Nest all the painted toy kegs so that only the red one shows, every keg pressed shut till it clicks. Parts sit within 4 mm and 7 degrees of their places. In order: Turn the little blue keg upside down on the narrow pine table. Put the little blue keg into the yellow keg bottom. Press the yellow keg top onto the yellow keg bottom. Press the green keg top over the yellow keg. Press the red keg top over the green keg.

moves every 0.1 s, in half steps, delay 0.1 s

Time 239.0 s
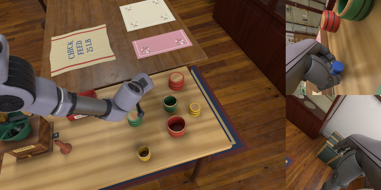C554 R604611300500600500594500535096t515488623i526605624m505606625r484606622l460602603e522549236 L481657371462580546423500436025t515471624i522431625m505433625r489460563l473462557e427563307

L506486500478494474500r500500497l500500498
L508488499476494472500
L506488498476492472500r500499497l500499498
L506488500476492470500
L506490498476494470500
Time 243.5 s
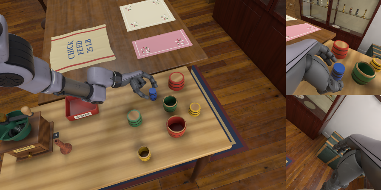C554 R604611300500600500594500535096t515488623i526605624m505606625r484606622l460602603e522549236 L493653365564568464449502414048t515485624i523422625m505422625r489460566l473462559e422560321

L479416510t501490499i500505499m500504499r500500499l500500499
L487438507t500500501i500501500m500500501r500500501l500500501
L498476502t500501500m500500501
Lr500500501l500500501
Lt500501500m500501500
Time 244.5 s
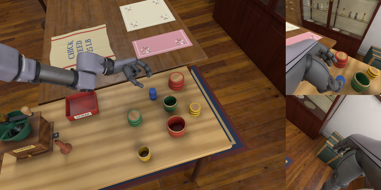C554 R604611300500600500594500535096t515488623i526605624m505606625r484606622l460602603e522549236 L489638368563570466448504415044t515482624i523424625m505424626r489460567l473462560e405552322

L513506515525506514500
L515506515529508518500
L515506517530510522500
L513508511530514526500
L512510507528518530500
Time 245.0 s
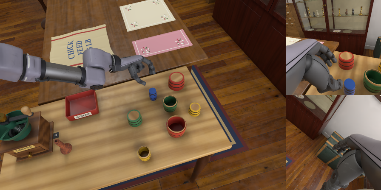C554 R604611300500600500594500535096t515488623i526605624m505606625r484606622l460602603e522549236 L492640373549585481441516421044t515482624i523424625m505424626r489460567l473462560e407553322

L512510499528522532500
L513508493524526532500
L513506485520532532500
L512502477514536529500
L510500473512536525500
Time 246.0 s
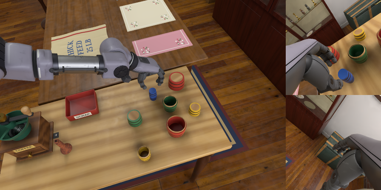C554 R604611300500600500594500535096t515488623i526605624m505606625r484606622l460602603e522549236 L495643365502600499405502469044t515482624i523424625m505424626r489460567l473462560e411556321

hold
L500498498500502500500
hold
hold
hold
L500518500
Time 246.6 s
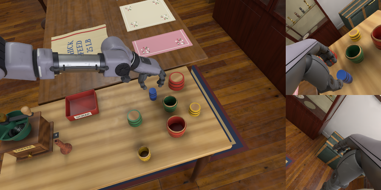C554 R604611300500600500594500535096t515488623i526605624m505606625r484606622l460602603e522549236 L496642364500600500404500473044t515482624i523424625m505424626r489460567l473462560e411556321

L500534500
L500540500
L500538500t500498500i500502500m500502500
L500528500t500495500i500505500m500506500
L500514500t500492500i499508500m500509500
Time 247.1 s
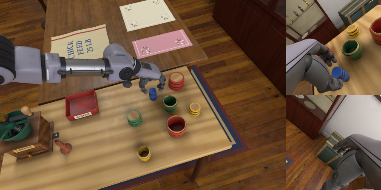C554 R604611300500600500594500535096t515488623i526605624m505606625r484606622l460602603e522549236 L496650364500600500404500473043t515482624i523424625m505424626r489460567l473462560e416558320

Lt500490500i499510500m500511500
Lt500489500i499511500m500506500
L500500500t500501500i499505500
Lt500496499i500502499m500504498
L500500500500502500500t501488496i500504498m500507497r500500497l500500498
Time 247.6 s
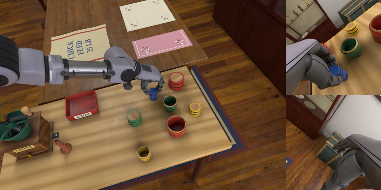C554 R604611300500600500594500535096t515488623i526605624m505606625r484606622l460602603e522549236 L496652364500600500404500473025t515475625i522435626m505434626r489460567l473462560e417559320

L499488492500508500500t502480495i499507498m500509497
L497472482500516500500t502481495m500509497r500500497l500500497
L493468461500524500500i499509498r500500497
L492468439500530500500t502481495i499510497m500511496r500500497l500500498
L490470417500534500500t502480494r500500497l500500498
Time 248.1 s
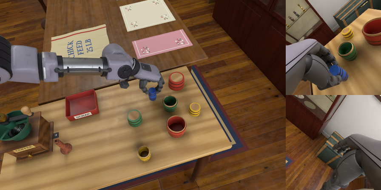C554 R604611300500600500594500535096t515488623i526605624m505606625r484606622l460602603e522549236 L495647360500600500401500484023t515473624i522435626m505435626r489460563l473462557e413557320

L487472409498534500500r500500497l500500498
L485474403498532500500l500500498
L487478403498532500500r500499497l500499498
L487480401498534500500
L485482399498534500500l500499498
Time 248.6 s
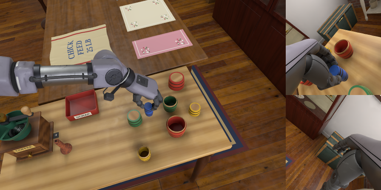C554 R604611300500600500594500535096t515488623i526605624m505606625r484606622l460602603e522549236 L491640336500600501401500514023t515473624i522435625m505435626r488459558l473462554e405554307

L485486399498532500500r500499499l500499498
L487488401498532500500
L490494413498534500500
L491502427498532502500
L492510445498526502500
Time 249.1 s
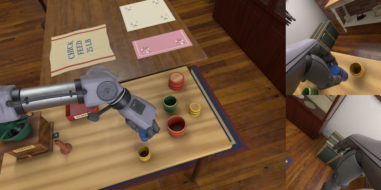C554 R604611300500600500594500535096t515488623i526605624m505606625r484606622l460602603e522549236 L488636310501600501410500544023t515473624i522435625m505435626r488458556l472461551e404552288

L495514466498520500500
L499510486
L500502496
L500500498
hold
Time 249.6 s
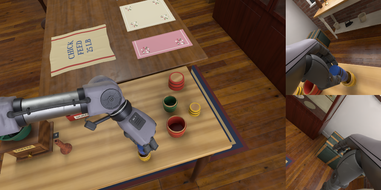C554 R604611300500600500594500535096t515488623i526605624m505606625r484606622l460602603e522549236 L487638302500600500418500557023t515473624i522435625m505435626r488458556l472461551e407553282

L500502500
L498510502
L496520502500500498500
L498526500
L500532500
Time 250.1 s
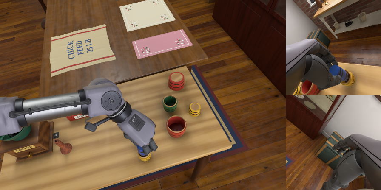C554 R604611300500600500594500535096t515488623i526605624m505606625r484606622l460602603e522549236 L486641302501600500418501557023t515473624i522435625m505435626r488458556l472461551e407553283

L502534500
L500534500
L500526500
L500520500t502485496i499507498m500508497r500499500
L498514500t501495499i500502499m500503499
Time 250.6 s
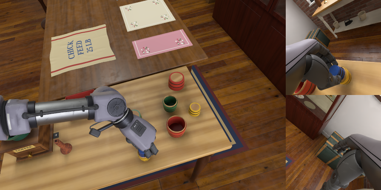C554 R604611300500600500594500535096t515488623i526605624m505606625r484606622l460602603e522549236 L486649301501600500418501557023t515473624i522435625m505435626r488458556l472461551e410555286

L500508500t500501500i500499500m500499500r500501500
Lr500501500
Li500499500m500499500
Lt500501500i500499500m500499500
Lt500503500i500497500m500497500
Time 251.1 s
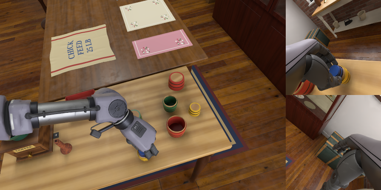C554 R604611300500600500594500535096t515488623i526605624m505606625r484606622l460602603e522549236 L486651301501600500418501557027t515475625i522433625m505433626r488458556l472461551e411556286

L500500500t500506500i501493500m500493500r500501503l500501502
Lt500507500i501492500m500492500r500501505l500501504
Lt500504500r500501505l500501505
Li500498500m500498499r500501506l500501505
L500498502l500501504
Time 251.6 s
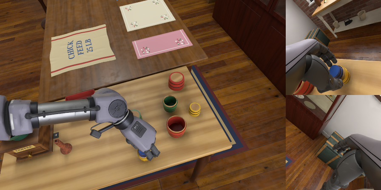C554 R604611300500600500594500535096t515488623i526605624m505606625r484606622l460602603e522549236 L486651301501600500418501557042t515482625i523425626m505425626r489460561l473462556e411556286

L506488506r500500503
L515476513r500500502
L534474529
L551478544t500501500i500498500m500498500
L568482559t500505500i500495500m500495500
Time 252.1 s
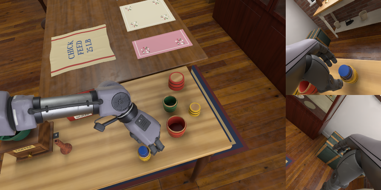C554 R604611300500600500594500535096t515488623i526605624m505606625r484606622l460602603e522549236 L491646306501600500418501557042t515482625i523425626m505425625r489460566l473463559e411556288

L575486566t500507500i501493500m500493500
L579490568
L577492568
L579494568
L579496570
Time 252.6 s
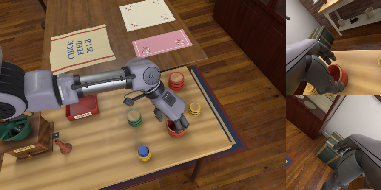C554 R604611300500600500594500535096t515488623i526605624m505606625r484606622l460602603e522549236 L511643323501600499418501557056t515489625i524418626m505418625r489460566l473463559e426563303

L579500570500500502500
L577504566
L570508557502500500500
L557512548
L540516535
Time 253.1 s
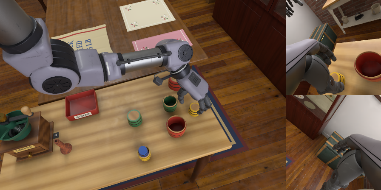C554 R604611300500600500594500535096t515488623i526605624m505606625r484606622l460602603e522549236 L532645340500600500418500557056t515489625i524418625m505418625r489460566l473463559e448565317

L524518524
L509512509
L502504502
hold
hold
L500520498
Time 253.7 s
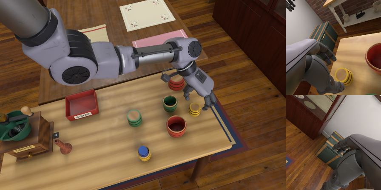C554 R604611300500600500594500535096t515488623i526605624m505606625r484606622l460602603e522549236 L536647344500600500418500557056t515489625i524418625m505418625r489460566l473463559e458563322

L502538498
L502546498
L502542502t500497500i500502500m500502500
L500530502t500493500i500505500m500505500
L500514500t500490500i499508500m500508500
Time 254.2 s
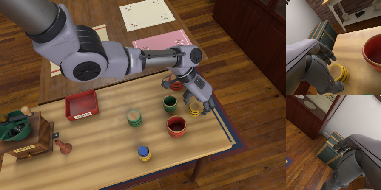C554 R604611300500600500594500535096t515488623i526605624m505606625r484606622l460602603e522549236 L536657344500600500418500557055t515488625i524418626m505418625r489460566l473463559e464562323

Lt500489500i499510500m500510500
L498502500t500490500i499511500m500511500
Lt501494498i500503499m500502499r500500499
Lt502481495i499508498m500506497r500500497l500500498
L498498500t503470490i499513496m500510495
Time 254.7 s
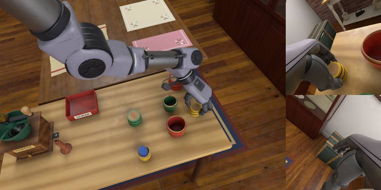C554 R604611300500600500594500535096t515488623i526605624m505606625r484606622l460602603e522549236 L537658344500600500418500557038t514480625i523427626m505428626r489460566l473463559e466561324

L500484500t503471491i499515497m500512496r500500497l500500497
L498466498t503470491i499518496m500515496r500500497
L490448493r500500497l500500498
L481436483r500500497l500500498
L462438465m500514495r500499497l500500498
